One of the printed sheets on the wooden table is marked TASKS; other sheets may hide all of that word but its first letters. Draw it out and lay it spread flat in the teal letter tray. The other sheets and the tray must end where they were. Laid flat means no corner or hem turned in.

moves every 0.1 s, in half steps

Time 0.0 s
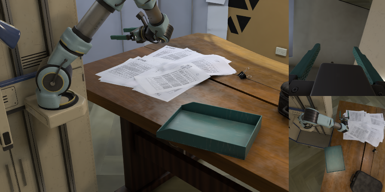C527 R464623657422518560441510420080e478549563

R499498498
R502500499499500498500
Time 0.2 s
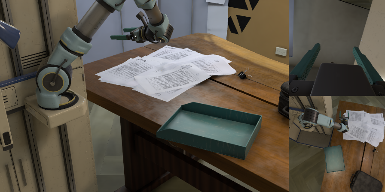C527 R463623657422519560441510420080e478549563

R505504496498498494496
R511510494496498488500
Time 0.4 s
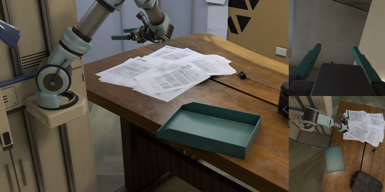C527 R464624657422521559442511419076e478549563

R517518492493496480496
R524526489491496474500
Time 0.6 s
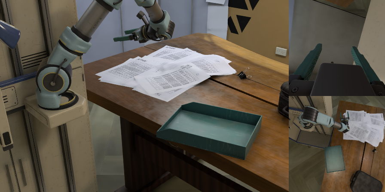C527 R467627656424529557444513418072e477548564

R529530488489494468496
R532532486488494467500
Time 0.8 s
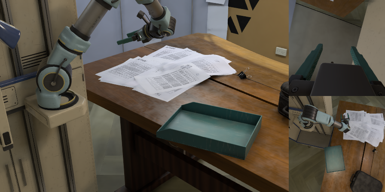C527 R470630655427541554448517416068e475547565

R532534486486494465496
R532534486486494465500
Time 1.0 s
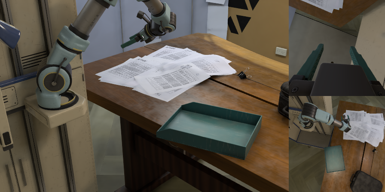C527 R474634653431553550452519414064e473545566

R532534486486494465496
R532534486488494467500
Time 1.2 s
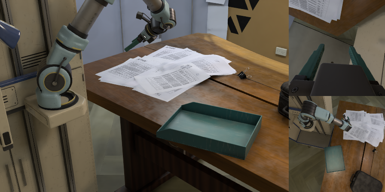C527 R477638652438563546456520412060e470544567

R534532485486494465496
R532532486486494465500
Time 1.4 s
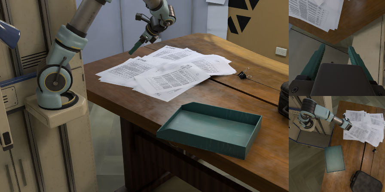C527 R481641650445573541461521410056e468542568

R532534486486494465497
R532534486486494465500
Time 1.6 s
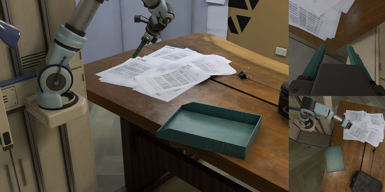C527 R485645649454581536466522409053e466541570

R532532486486494465497
R534534485486494465500
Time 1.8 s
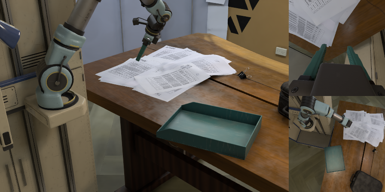C527 R488649647464588531471521407050e463540572

R534534485488494467500
R534532485488494467500
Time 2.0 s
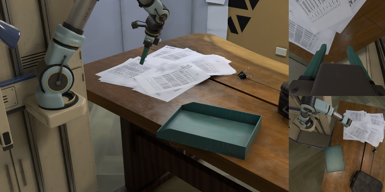C527 R492652646474593526475520405050e461539573

R532532486486494465495
R532534486486494465500
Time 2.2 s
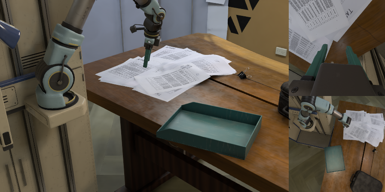C527 R496656644486597521480518404045e459539576

R534534485486494465497
R534534485486494465500
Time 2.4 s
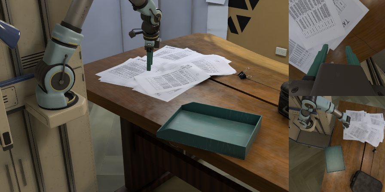C527 R499660643498599516485516402042e456539579

R534532485486494465500
R534534485486494465500
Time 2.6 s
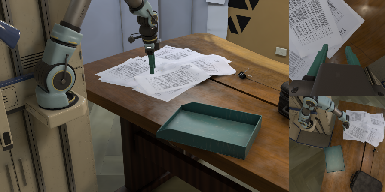C527 R503664641511599511489512401042e454539583

R534536485486494465496
R535544484486494465500e476516558
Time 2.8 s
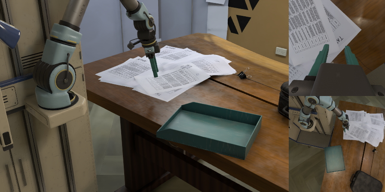C527 R507668640523597507493509401038e451540588

R537556482486494465500e483526568
R536560485489494468500e496534565
